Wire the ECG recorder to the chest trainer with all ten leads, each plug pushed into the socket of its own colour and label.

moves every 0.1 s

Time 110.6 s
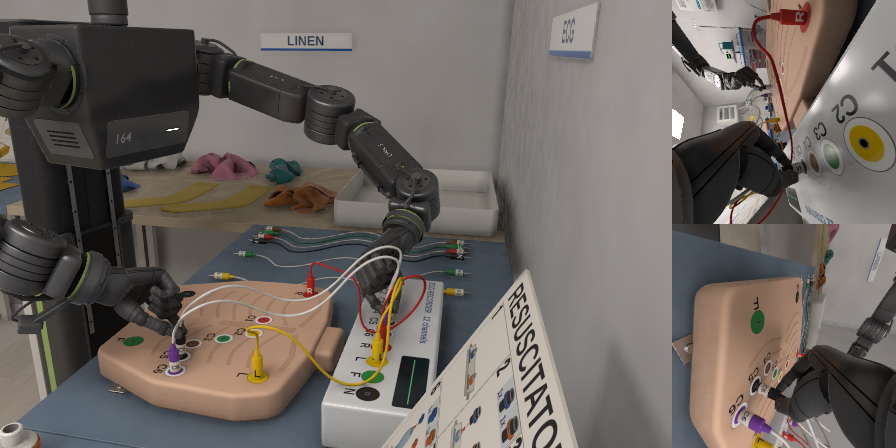C517 R448589411575564481520505598000t506531603i513549605m506537557r492535551l482533545e352517387 L519588428522564427595503531000t514469604i513451605m506462553r492464547l482465543e495532523

Rt507511497i502488496m500500499r500500499l500501500
R502507499t509512496i502487495l500501499
Rt511513496i502486495m500500498r500500498
Rt512514496
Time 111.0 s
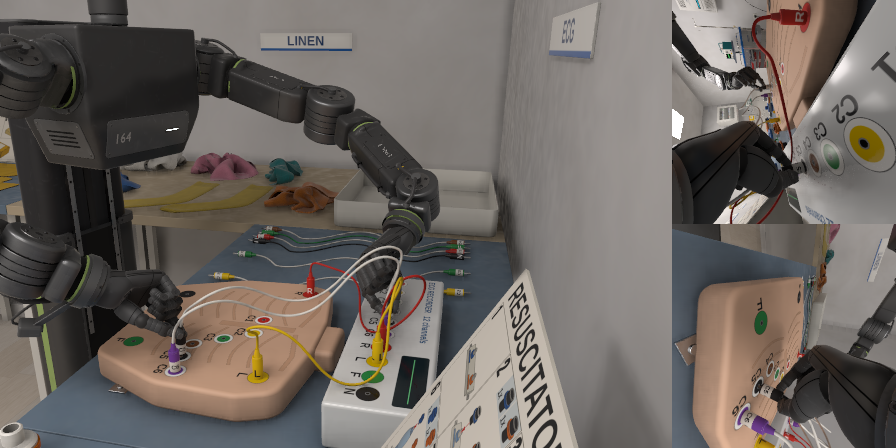C517 R448590411575563481520505598000t503532603i513549605m506537556r492535549l482534545e352517387 L519588428522564427595503531000t514469604i513451605m506462553r492464547l482465543e495532523

Rt512515496i503484494m500500498l500500499
Rt510515495
R502504500t505507498i501492497
R501501500t500499500i499500500m500500501l500500501
R501497501i499501500
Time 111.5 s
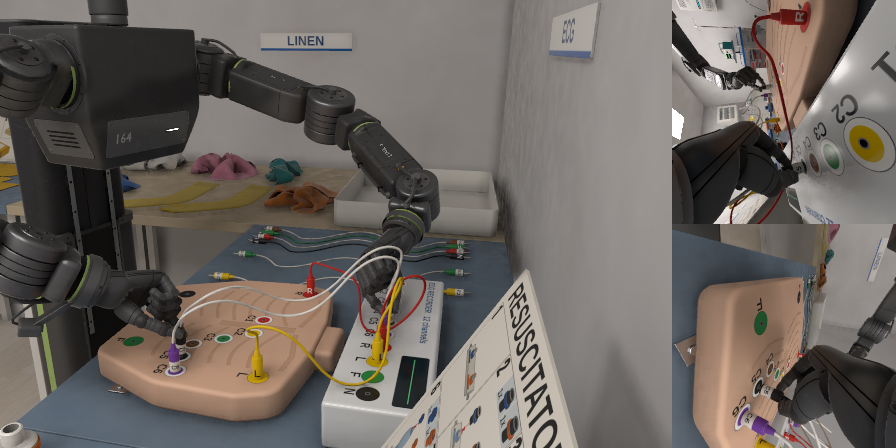C517 R448590411575564481520505598000t502530603i513550606m506537555r492535549l482534544e352517387 L519588428522564427595503531000t514469604i513451605m506462553r492464547l482465543e495532523

R502494501t501498500i500502500
R503492502t501498500i500502500
R502491502t501497500i500503500
R501492502t500497500
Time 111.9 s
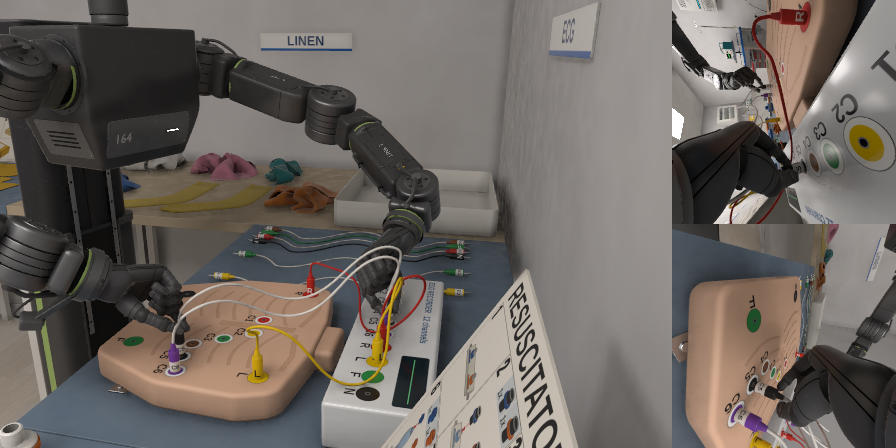C517 R448588411575564481520505598004t503528603i513553606m506537555r492535549l482534545e352517387 L519588428522564427595503531000t514469604i513451605m506462553r492464547l482465543e495532524

Rt504497501m500500502r500500502l500500501
Rt507497502m500501503r500500503l500500502
Rt507498502m499499505r500499503l501499504
Rt505499501l501498503
